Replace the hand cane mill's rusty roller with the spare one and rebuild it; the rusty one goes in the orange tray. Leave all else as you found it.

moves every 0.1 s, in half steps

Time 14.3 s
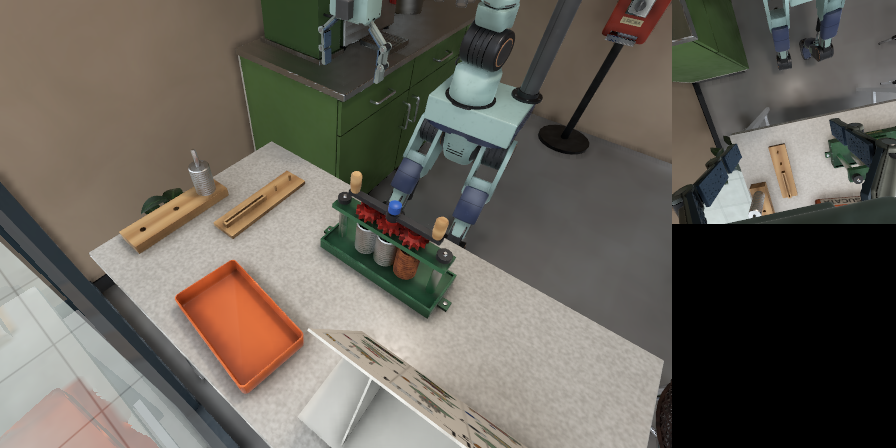C548 R513600460500600500580500440138e592510493

hold
R500496500
R500484500e500484500
R500468500e500468500
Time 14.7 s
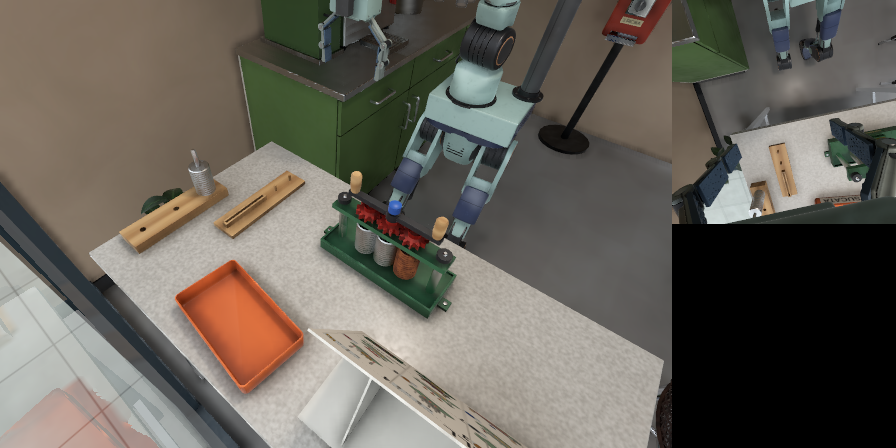C548 R513598460500600500580500440138e592509493

R500458500e500458500
R500450500e501458501
R500452500e501458501
R500456500e500460500
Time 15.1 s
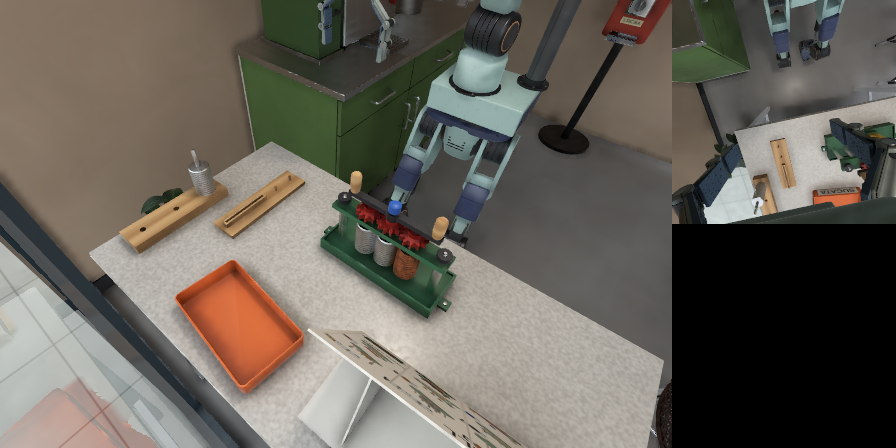C548 R513587460500600500580500440138e592500493

R500460500e500460500
R500462500e499460499
R500462500e499460499
R500462500e500460500
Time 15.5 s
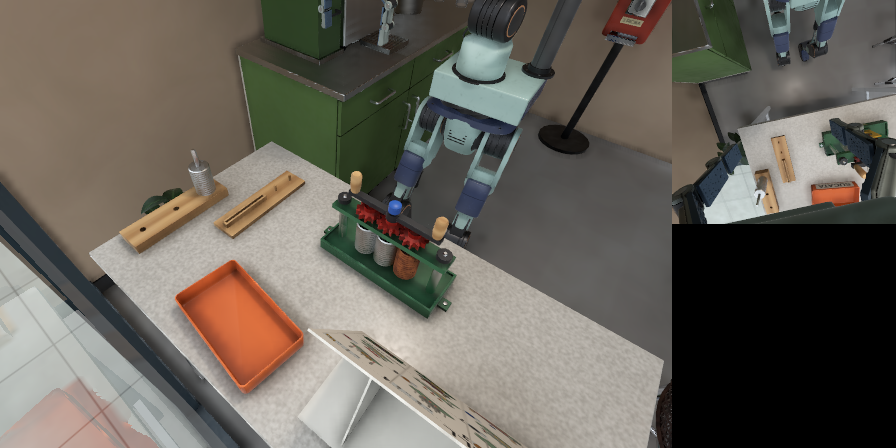C548 R513578460500600500580500440138e592491493

R500462500e500460500
R500464500e500460500
R500474500e497460497
R500488500
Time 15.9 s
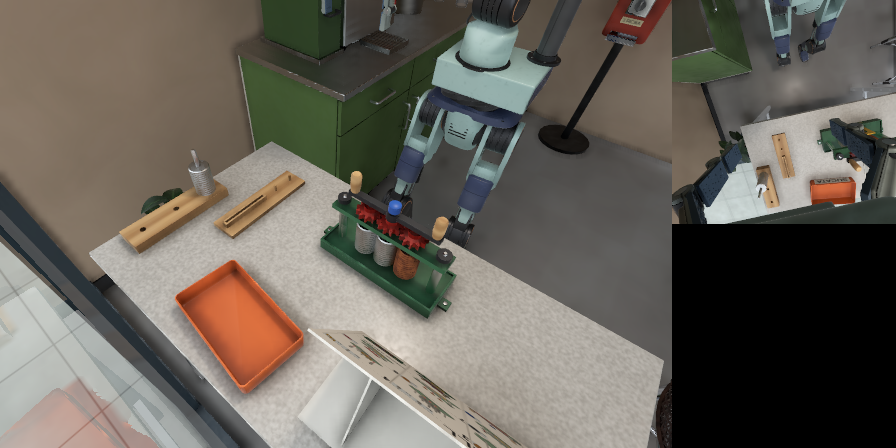C548 R513572460500600500580500440138e592482493

hold
hold
hold
hold
hold
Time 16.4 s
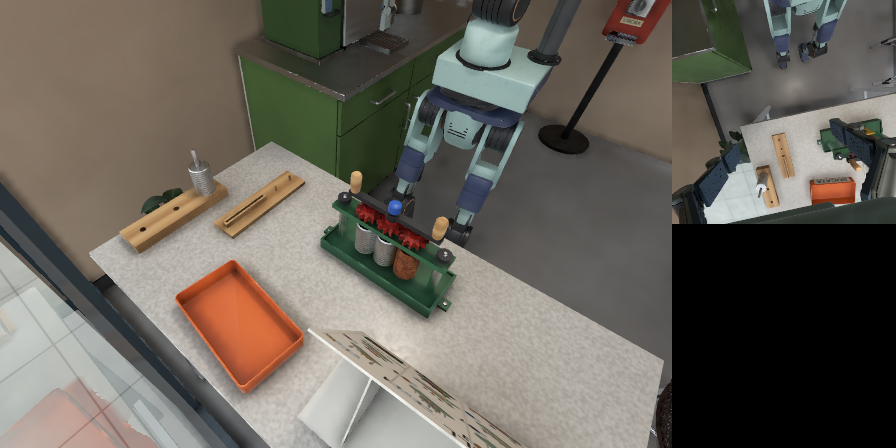C548 R513572460500600500580500440138e592482493

B506500500
B518499500
B532497500
B543496500
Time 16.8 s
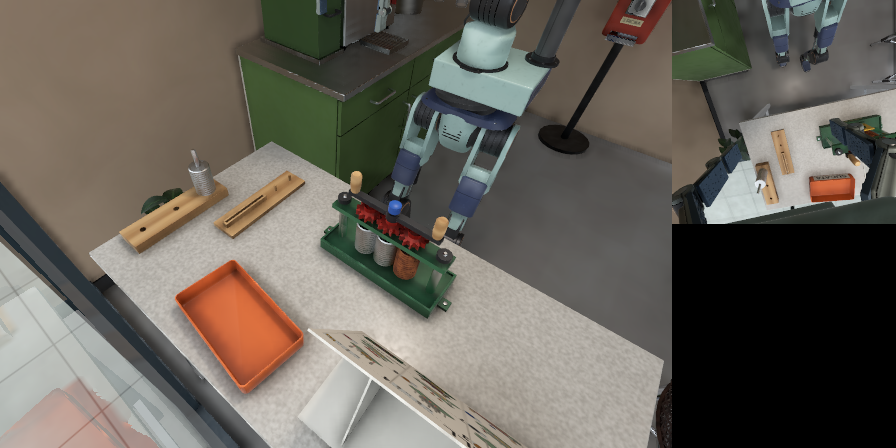C548 R508572455500600500580500440138e587482487

B552496500
B559496500
B562496500
B561496500
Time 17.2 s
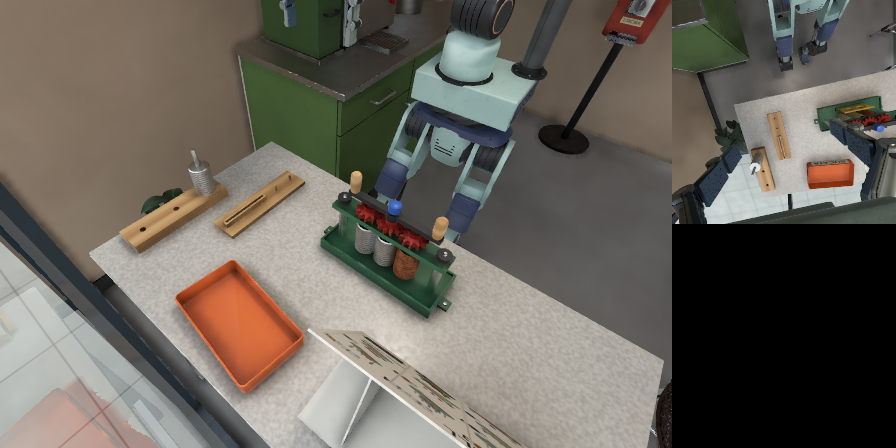C548 R492572436500600500580500440138e571482469

B557496500
B549496500
B540497500
B528498500
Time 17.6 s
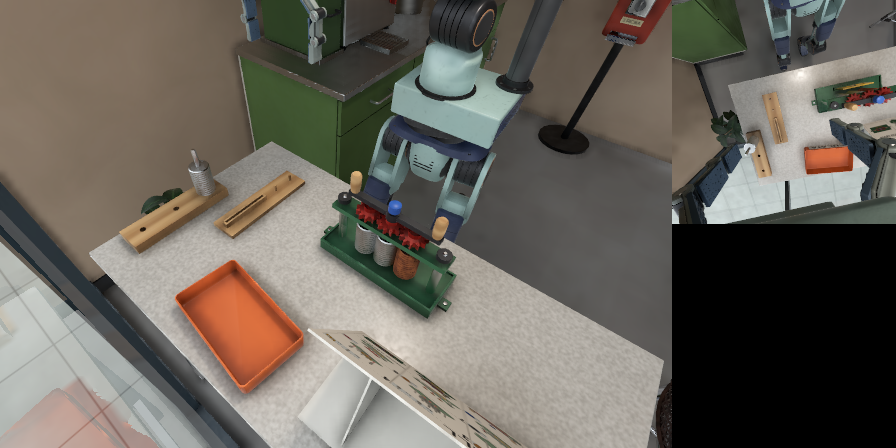C548 R477572419501600501580500440138e556482452

B515499500
hold
hold
hold
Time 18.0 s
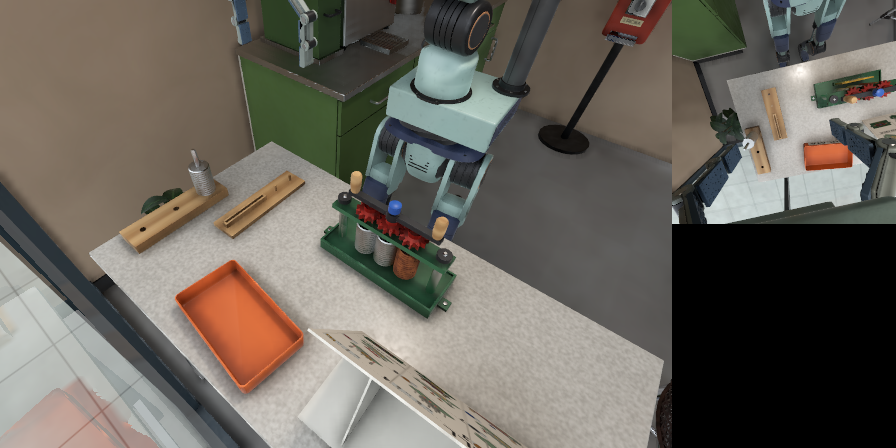C548 R475572416500600501580500440138e554482449

hold
hold
hold
hold
R500500497500502500500
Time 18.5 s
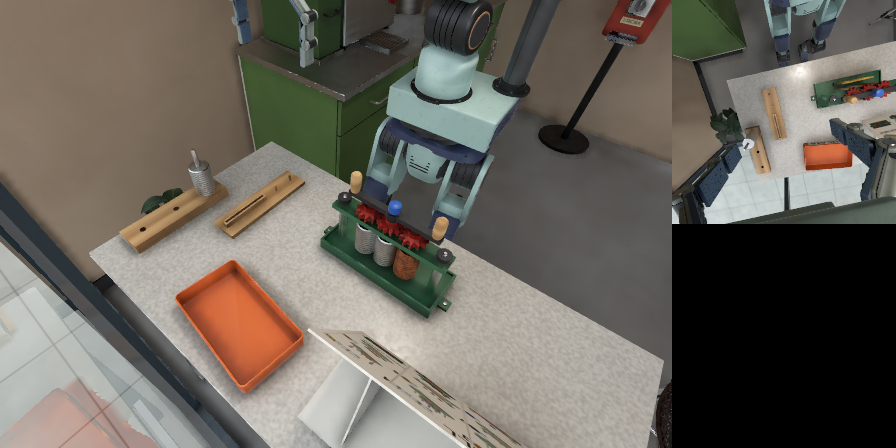C548 R475572416500600500580500440138e554482449

R502502493500504500500
R506506486500508500500
R510510478500514500500
R513512470500520500500
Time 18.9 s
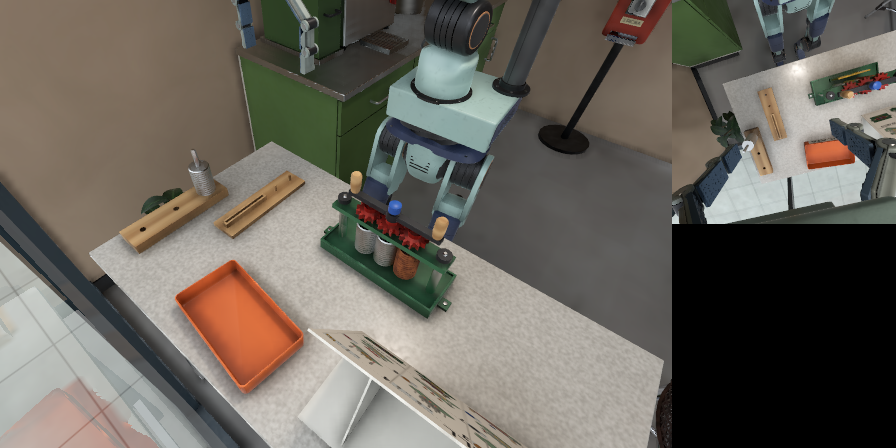C548 R476573413500600501575500434138e554482448

R516516464500524500500
R521518457501528501500
R525520453501532501500
R530522449499534501500
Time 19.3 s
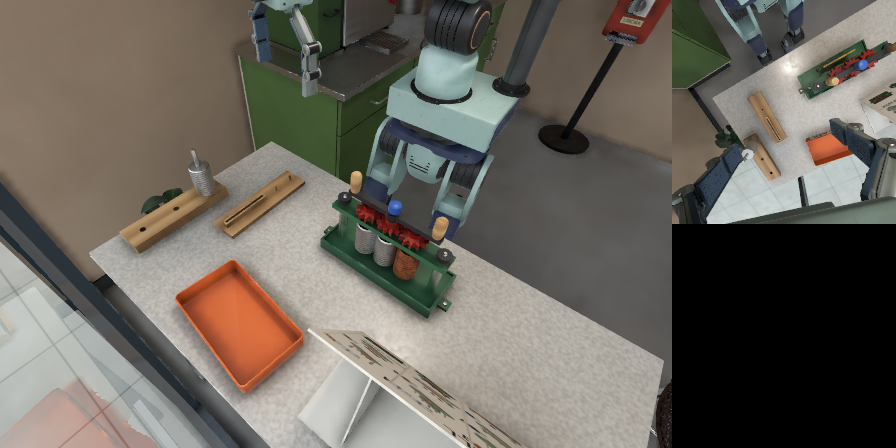C548 R481577403500600502558501418138e554482446

R533524446499538501500
R538526444500542500500
R543526440500542500500
R548528440497544500500
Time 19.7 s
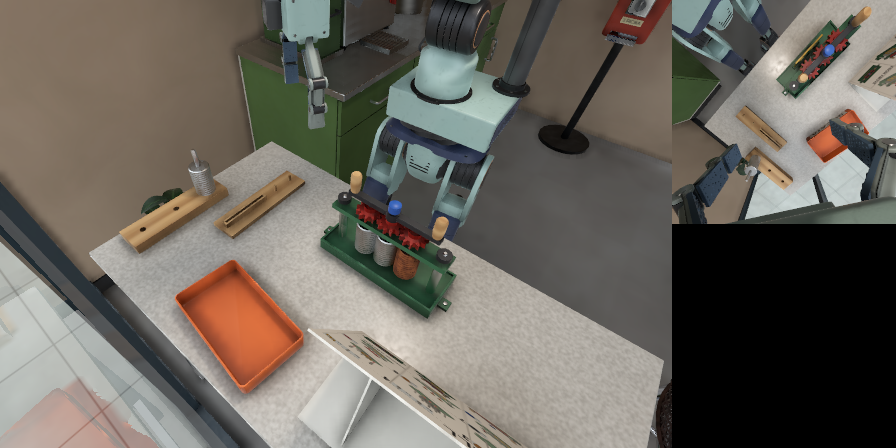C548 R489582392499600502534502406138e554483443

R551528443497546500500
R555528445499546501500
R557528446499546501500
R561528451497546500500e502502490
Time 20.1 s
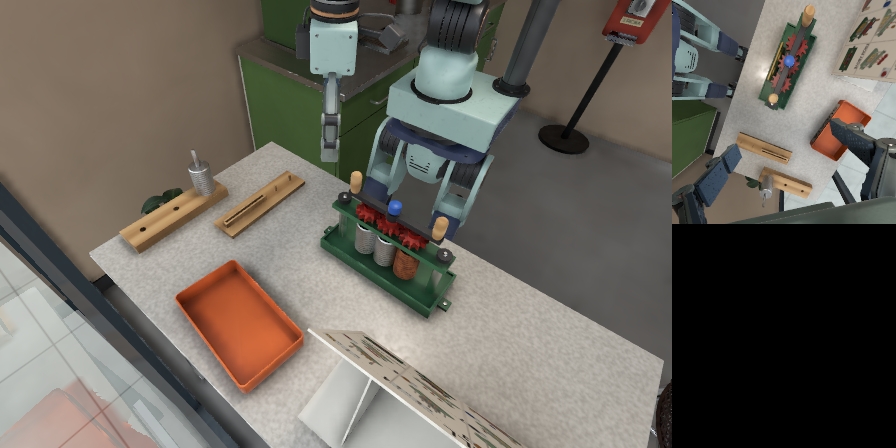C548 R500589380499600502499502400138e555483439

R562526455497546500500e500502492
R557524459497544500500
R559524463499540499500
R557522468499538499500
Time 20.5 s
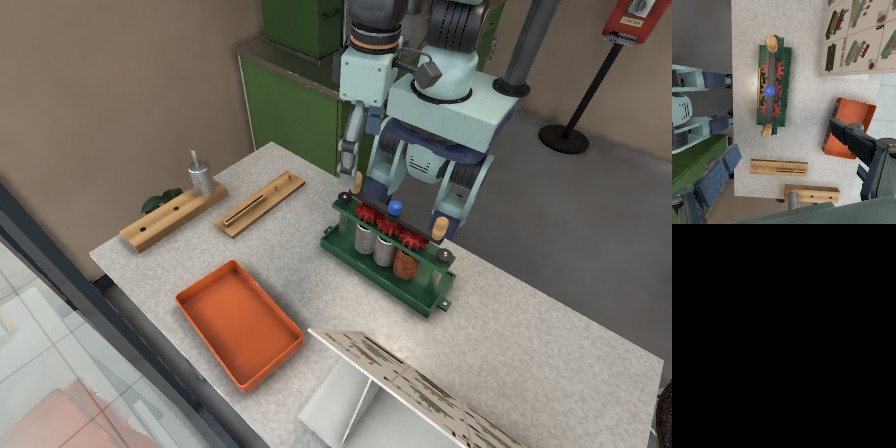C548 R514594371499600501467501406138e556484436

R554520473499534499500
R547518477497530500500
R541516482499528499500
R535512485499524499500
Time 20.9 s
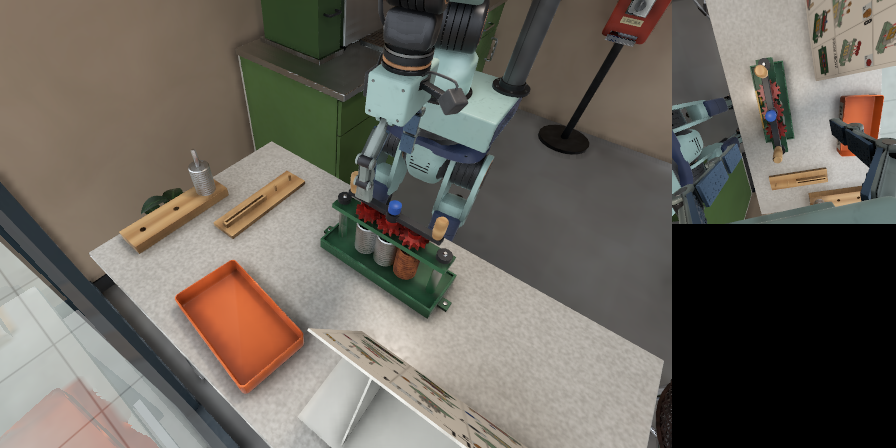C548 R525599365499600501443500418138e558484434

R529510487499518499500
R522508494499512499500
R513504496499506499500
R506502497
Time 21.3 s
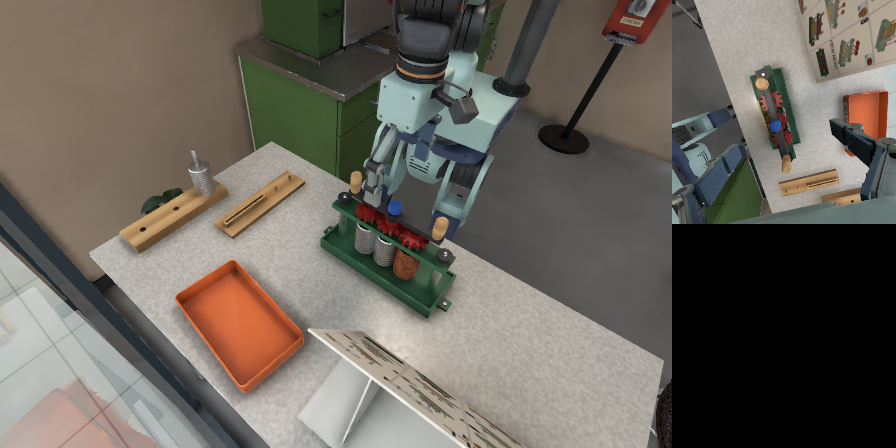C548 R529600364500600500437500423138e559484433

hold
R500500500500500500500
hold
R500500500500500500460
R505504512500500500460
R515510529500502500460
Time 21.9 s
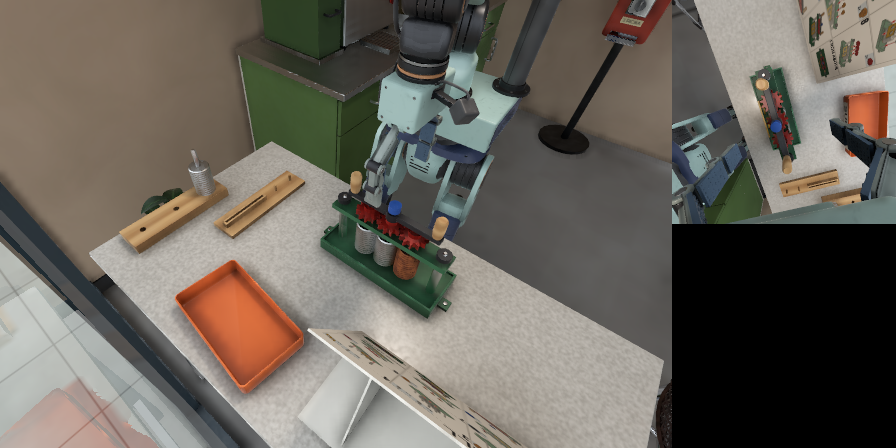C548 R530601365500600500436500423138e559484434

R517526531
R509548516
R501564501501500499460e481510466
R499568499500500500460e478514461
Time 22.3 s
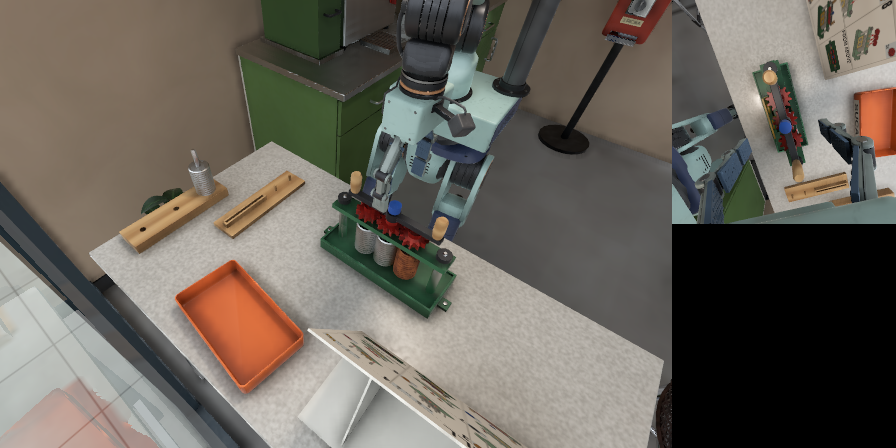C548 R532610369500600500436500423105e558484432

R499552501500500500460e483512469
R501528501500500500460
R500508500500500500466
R500502500
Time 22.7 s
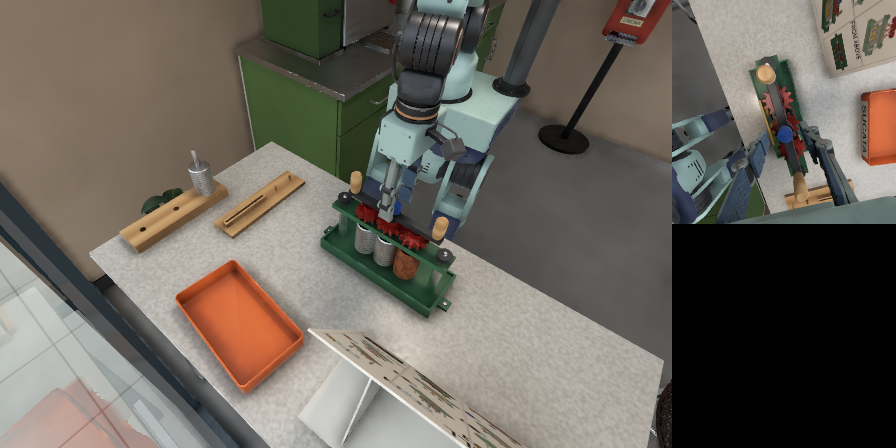C548 R532617369500600500436500423047e556486428

R500500500500500500460
R500500500500500500460
R500500500500500500464
hold
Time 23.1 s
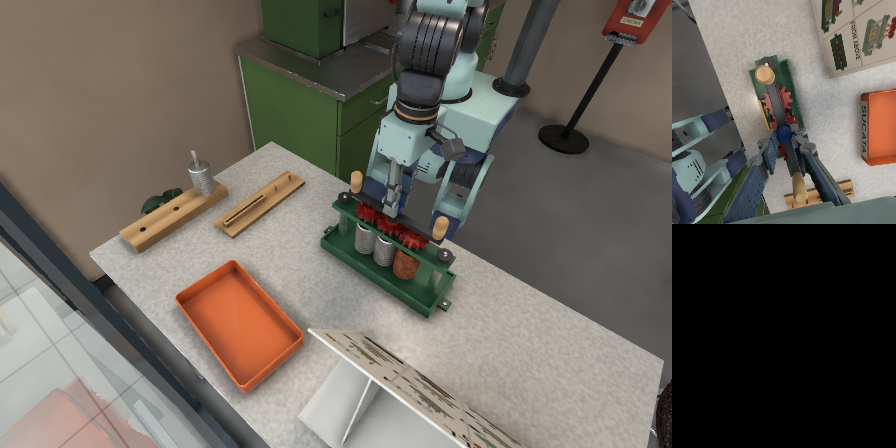C548 R532618369500600500436500423023e556486428

hold
hold
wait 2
R500490500
R501482501
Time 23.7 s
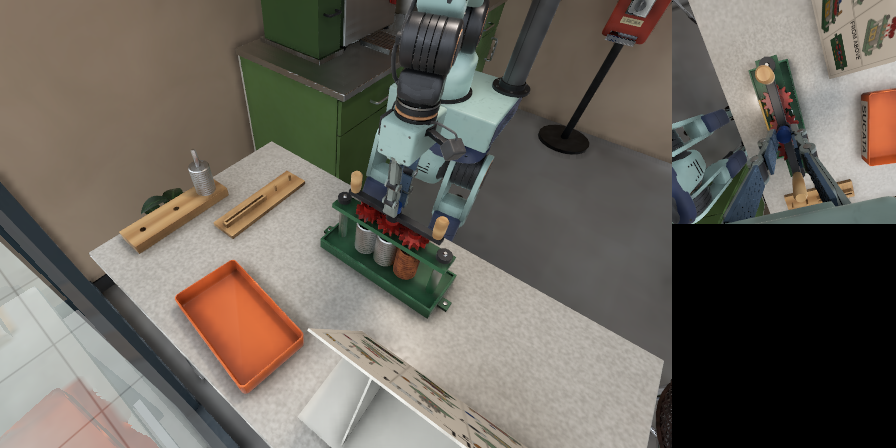C548 R532617369500600500436500423023e556486428

R501474501
R496472498
R477472486
R453482475
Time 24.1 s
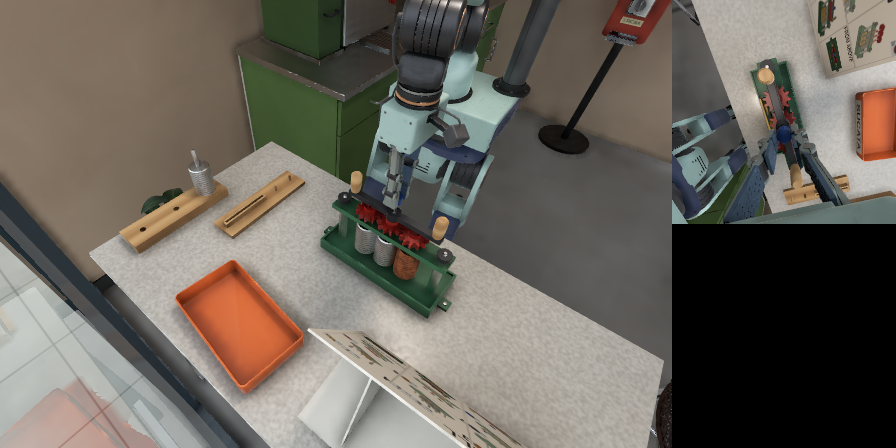C548 R530611368500600500436500423023e556485431

R433512464500500500500
R424544458
R431572462
R445590469
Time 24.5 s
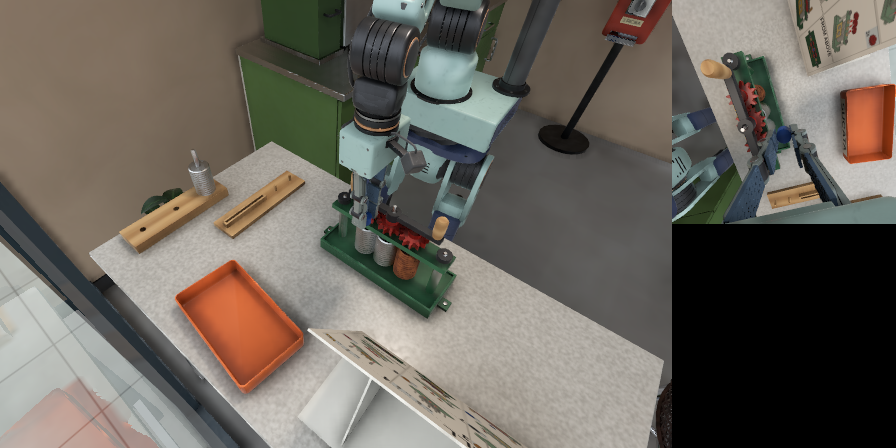C548 R515619360501600501436501423023e547492418

R457602477
R468606483
R478608488
R486608491
